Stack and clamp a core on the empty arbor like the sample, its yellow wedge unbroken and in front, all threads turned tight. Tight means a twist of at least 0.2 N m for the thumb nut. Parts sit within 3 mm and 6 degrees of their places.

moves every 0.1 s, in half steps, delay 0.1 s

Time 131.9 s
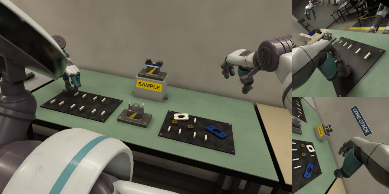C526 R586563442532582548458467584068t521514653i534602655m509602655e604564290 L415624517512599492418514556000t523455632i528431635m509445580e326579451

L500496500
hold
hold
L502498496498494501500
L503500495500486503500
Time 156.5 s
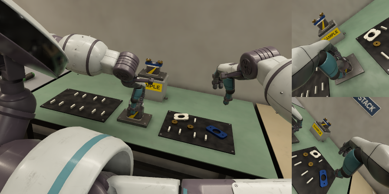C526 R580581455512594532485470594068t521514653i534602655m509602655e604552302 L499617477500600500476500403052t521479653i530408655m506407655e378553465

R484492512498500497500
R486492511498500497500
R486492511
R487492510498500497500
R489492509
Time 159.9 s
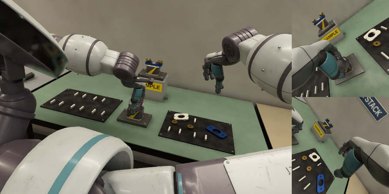C526 R573574461521594526482477596068t521514653i534602655m509602655e601540314 L499617477500600500476500403052t522479653i530408655m506407655e378553465

R493516508498504501500 Lt500494499i500504499m500502499
R486534521495506507500 Lt500499500i500501500m500501500
R477556536490510510500 L500496500t500501500i500499500m500499500
R472570545490514513500 L500490500
R467584552488518514500 L500474500t500501500i500499500m500499500
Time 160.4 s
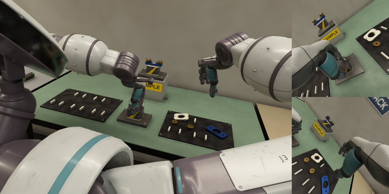C526 R569582466517596520489481598068t521514653i534602655m509602655e600537319 L499617477500600500476500403054t522481654i530406655m506406655e378553465

R465588556487518516500e486492585 L498458501t500501500i500499500m500499500
R463592557487518516500 L496442501500502500500t500504500i500495500m500495500
R465592556487518516500 L488434504501504502500t500507500i500492500m500492500e483464491
R467582549488516514500 L471434508505510503500t500505500e464462487
R474572538490514510500 L452436510510516503500m500497500e439468484
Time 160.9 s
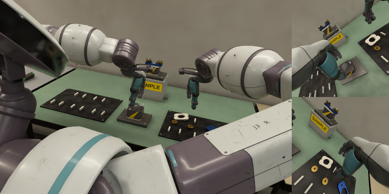C526 R560606480505600506507494600068t521514653i534602655m509602655e596535342 L497604477499600501473501404066t522486654i530400655m506399655e376548464

R483554524495510507500 L427446512514522502500e411484481
R490532516498506504500 L410448515518526504500e390488474
R497516505 L401452517518530506500e383494468
L400454518517530509500t500499500e378498462
L400456518517530509500e380502455
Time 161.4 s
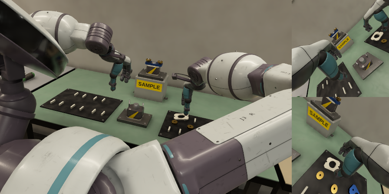C526 R556616485500600501514499599068t521514653i534602655m509602655e593537353 L476590482497599516452513413069t522487654i530398655m506398655e352543458

L400458518519530511500e383506449
L398456519519530511500e390512444
L398456519517528512500e390520442
L398456519518528514500e396520437
L401456520518528514500e406526436
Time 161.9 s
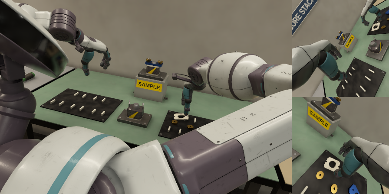C526 R556616485500600501514499599068t521514653i534602655m509602655e593537353 L449578487494594535429521432068t522486654i530398655m506398655e322545444

L402456519517528515500e414538440
L401458520516526518500e425544444
R498500501 L405460519516524518500e434530443
L414464517514522514500
L436470512511518511500
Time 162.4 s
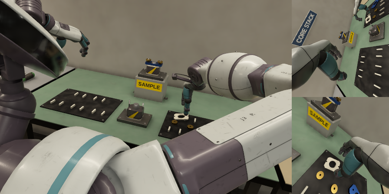C526 R556616485500600501514499599068t521514653i534602655m509602655e593537353 L423566492492585552413519455068t522486654i530398655m506398655e300554428

L453482509507512509500
L478490507504506505500
hold
hold
hold
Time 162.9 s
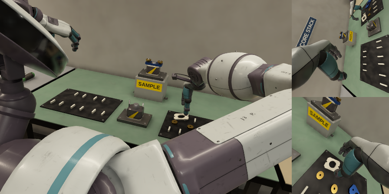C526 R556616485500600501514499599068t521514653i534602655m509602655e593536353 L415563494492582557408516463068t522486654i530398655m506398655e293557421

hold
L499500498
hold
R498500501
R495500504
R492500503
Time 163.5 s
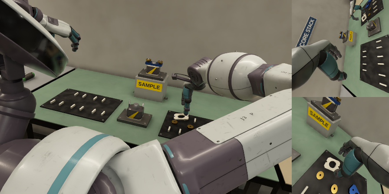C526 R556616485501600501514499599068t521514653i534602655m509602655e593536353 L415563494492582556409516463068t522486654i530398655m506398655e293557421

hold
hold
hold
R502508499e502512499 Le504508505
R500518497
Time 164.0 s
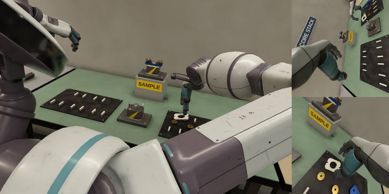C526 R555616486501600501514499599068t521514653i534602655m509602655e592536354 L415563494492582556409516463068t522486654i530398655m506398655e293557421

R501532494500498500500
R499534496
R498540494
R500536497
R500528500
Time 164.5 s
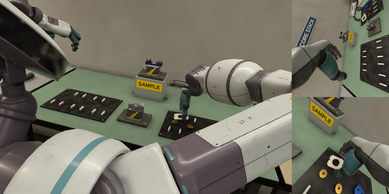C526 R555624484501600501513499599068t521514653i534602655m509602655e593540354 L415562494492582556409516463068t522486654i530398655m506398655e294558421

R500520500
hold
Rt500501500
hold
hold
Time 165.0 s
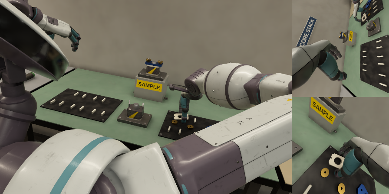C526 R555627484500600501513499599068t521514653i534602655m509602655e593541355 L415562494492582556409516463068t522486654i530398655m506398655e294558421

Rt501500500
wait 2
R500504500t500504500i500496500m500496500
R500502500t500507500i500493500m500493500
R500500500t500510500i500495500m500495500
Rt500505500i500495500m500495500
Rt500504500i500495500m500495500
Ri500498500m500498499
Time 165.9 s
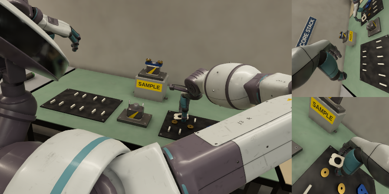C526 R555627484500600501513499599055t521521653i534596655m509596655e593541354 L415563494492582556409516463068t522486654i530398655m506398655e294558421

Rt501514498i499494499m499494498
Rt502525495i499490498m499490497
Rt502526495i499489498m499489497
Ri499488498m500488497
Rt502522496
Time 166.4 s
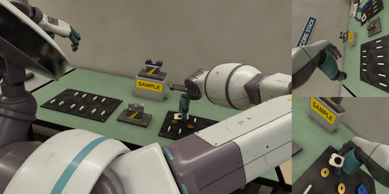C526 R555627484500600501513499599051t521523653i534594654m509594654e593541354 L415563494492582556409516463068t522486654i530398655m506398655e294558421

Rt502520497i499489499m500489498
R500500500t502518497i499491499m500491498
R500490500t501516498
R496476498t501515498i499492499m499493499
R483458498501502502500t501513498i500493499
R468446495501502504500t501513498i500494499m500494499
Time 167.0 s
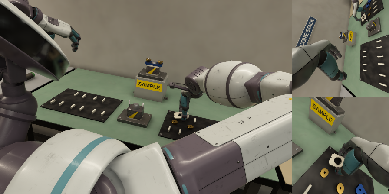C526 R554624484500600502513498599051t521522653i533593655m509594655e593540354 L415563494492582556409516463068t522486654i530398655m506398655e294558421

R451440493502504506500t501512498e495480494
R439436490502506506500t501511498 L500500500
R426434487503506508500i499495499
R418436486502506509500
R415444486502506509500t501513498i499494499
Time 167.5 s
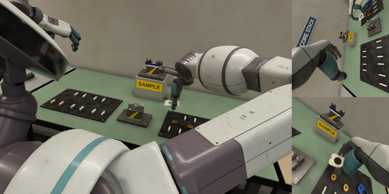C526 R539608481495600504517497598052t521522653i534593655m510594655e591533352 L415563494492582556409516463068t522486654i530398655m506398655e294558421

R412454485502506509500t501514498
R408468484502506509500t501515498i500493499m499493498e481474518
R405478483502506509500e480480523
R408494484502506509500
R413502487502506509500i499493499
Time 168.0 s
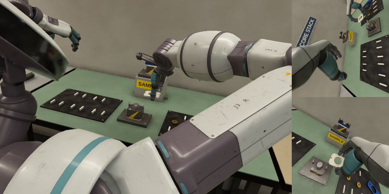C526 R514599477487599507523496597051t521522653i534593654m509594655e586525356 L415563494491582556409516463068t522486654i530398655m506398655e294558421

R430512489501504507500
R453518492501502504500
R472520494
R490516497
R499510498
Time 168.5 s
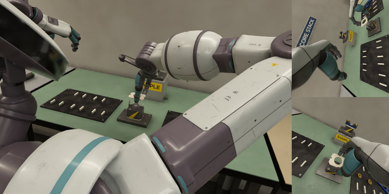C526 R500602475484598508526497596051t521522653i534594654m509594654e581523363 L415563494492582556409516463068t522486654i530398655m506398655e294558421

R500504500
hold
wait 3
R500504500501500502500
R500510500500500503500
R500518500500500503500
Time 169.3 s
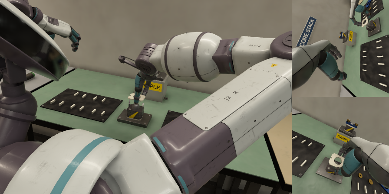C526 R500603475483598508526496596051t521522653i534594654m509594654e581523363 L415563494492582556409516463068t522486654i530398655m506398655e294558421

R498520501501500504500
R500520500e508518504
R500516500t500514498e508518504
R500510500e502508503
R500508500
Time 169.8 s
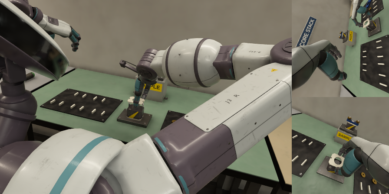C526 R500608475481598508526497596051t521522653i534594654m509594654e583527364 L415562494492582556409516463068t522486654i530398655m506398655e294558421

R500504500
hold
R500500500
hold
hold
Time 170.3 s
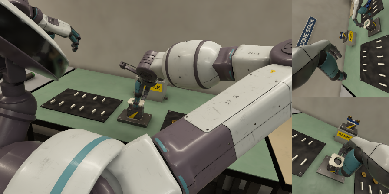C526 R500609475481598508526497596051t521522653i534593654m509594654e583527364 L415563494492582556409516463068t522486654i530398655m506398655e294558421

R500508500
R500516500
R500520500
R500520500
R500518500
R500516500
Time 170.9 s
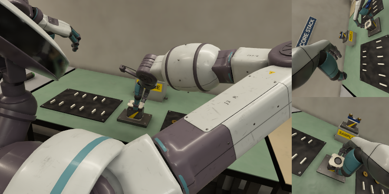C526 R500613475481598508526497596051t521522653i534594654m509594654e583529365 L415563494492582556409516463068t522486654i530398655m506398655e294558421

R499514498
R500510500
hold
hold
hold
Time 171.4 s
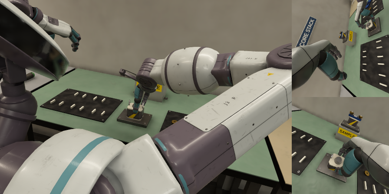C526 R500616475481598508526497596051t520522653i534593654m509594654e583530366 L415563494492582556409516463068t522486654i530398655m506398655e294558421

Rt500507499i500497499m500497499
Rt500499500i500499500m500499500
Ri500501500m500501500
hold
Rt500499500i500501500m500501500
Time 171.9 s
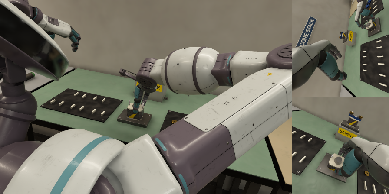C526 R500616475481598508526497596054t520520653i534595654m509595655e583530366 L415563494492582556409516463068t522486654i530398655m506398655e294558421

Ri500501500m500501500
Rt500495500i500505500m500505500
hold
Rt501497500i500503500m500503500
hold
R500498500
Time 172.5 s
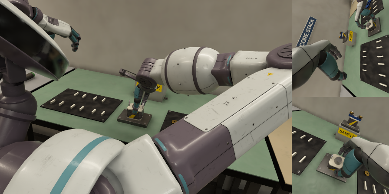C526 R500616475481598508526497596064t521516653i534599654m509600655e583530366 L415563494492582556409516463068t522486654i530398655m506398655e294558421

R500492500
R500480500
R500466500
R502450499
R505436496e500478477
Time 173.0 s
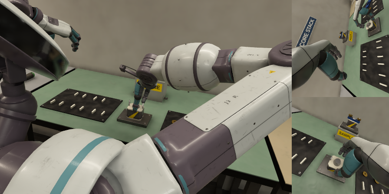C526 R500611475481598508526497596064t521516653i534599654m509600655e583528365 L415563494492582556409516463068t522486654i530398655m506398655e294558421

R519436492502500499500e508484465
R540446486506500498500e518494452
R563460476509502495500e532504434
R584472467512502493500e542520418
R598482463515502493500
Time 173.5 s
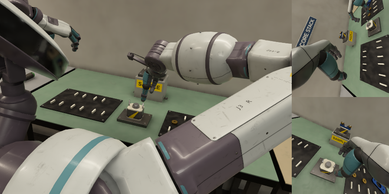C526 R510596471483598514527491596064t521516653i534599654m509600655e587525354 L415563494492582556409516463068t522486654i530398655m506398655e294558421

R604488461517504492500
R607490461517504492500
R607490461515504490500e539558398
R606488460514502492500e533566400
R606488460515504493500
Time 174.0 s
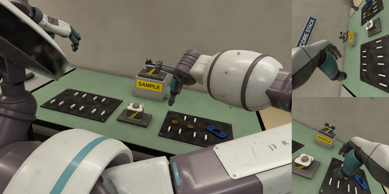C526 R538593462491595529528475593064t521516653i534599654m509600655e599537327 L415563494492582556409516463068t522486654i530398655m506398655e294558421

R607488461517504492500
R607490461517504492500
R604490461517502492500
R604492461515502493500
R603490462514504492500
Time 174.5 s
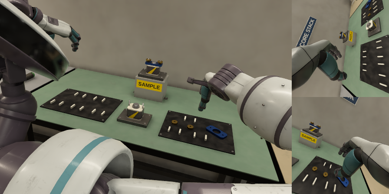C526 R567589452498590543528459587064t521516653i534599654m509600655e604555301 L415563494492582556409516463068t522486654i530398655m506398655e294558421

R598490466514504492500
R582492471513502494500
R559496478510502497500
R536498487506502498500
R515498496
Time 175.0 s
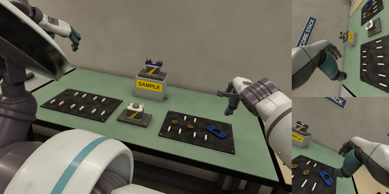C526 R588587445503585553528449581064t521516653i534599654m509600655e603572284 L415562494492582556409516463068t522486654i530398655m506398655e294558421

hold
hold
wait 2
R502500499
hold
R502500499
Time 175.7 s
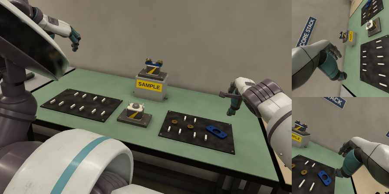C526 R589587445504585553528448581064t521516653i534599654m509600655e603573283 L415563494492582556409516463068t522486654i530398655m506398655e294558421

R502502499
R503502498500502500500
R503502498
R503502498
R504504499498502501500
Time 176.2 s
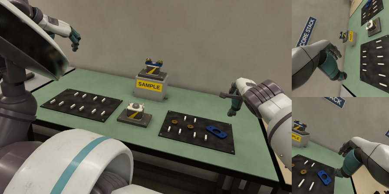C526 R590587445504585553529448581064t521516653i534599654m509600655e603574282 L415563494492582556409516463068t522486654i530398655m506398655e294558421

R506504498
R506504498498502501500
R506504495
R506504495498504501500
R508506497
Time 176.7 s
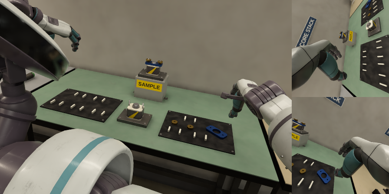C526 R591588444504585552531449581064t521516653i534599654m509600655e602574282 L415563494492582556409516463068t522486654i530398655m506398655e294558421

R508506497
R509508495498502501500
R509506495500504503500
R508506497500504503500
R508508497498504501500
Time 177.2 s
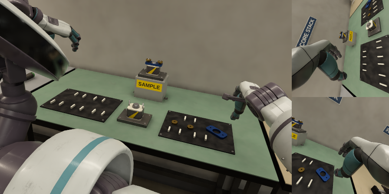C526 R593590443504586551534451580064t521516653i534599654m509600655e602575281 L415563494492582556409516463068t522486654i530398655m506398655e294558421

R508510497498504501500
R508510497498504501500
R508508497498504504500
R508508497e500506497
R508510497498502501500e500506497
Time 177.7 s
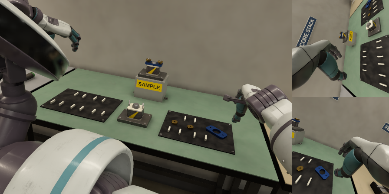C526 R595592442504587550538453580064t521516653i534599654m509600655e602576281 L415563494492582556409516463068t522486654i530398655m506398655e294558421

R508510497498504501500e500504497
R506510498498504504500e500500500
R504512499498504504500e500500500
R504512499e500500500
R503512500500502503500e500500500
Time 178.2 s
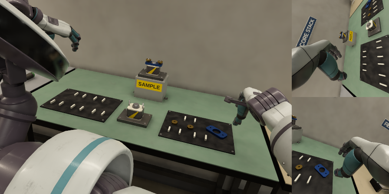C526 R597595441503587549541455579064t521516653i534599654m509600655e602577280 L415563494492582556409516463068t522486654i530398655m506398655e294558421

R503512500498504504500e501498502
R501512502e502496503
R501512502497502502500e502494503
R501512502497502502500e501494504
R500512503498502504500e502494506
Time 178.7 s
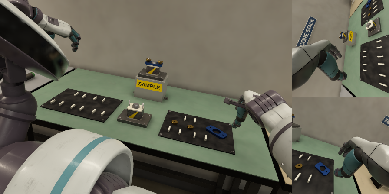C526 R598598441502588547544457579064t521516653i534599654m509600655e602576281 L415563494492582556409516463068t522486654i530398655m506398655e294558421

R498512504498502504500e501494507
R497512505498502504500e502490509
R497512505e504570518 Le501498502
R497510505498502501500
R496514508497502502500
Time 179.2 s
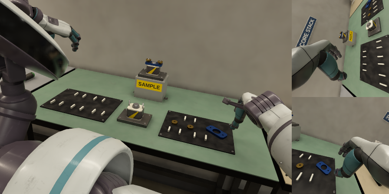C526 R597601442500589546547460579064t521516653i534599654m509600655e603574282 L415563494491582556409516463068t522486654i530398655m506398655e294558421

R495514509497502502500
R495510509497502502500
R493508508
R492508509498500501500
R492508509498500501500
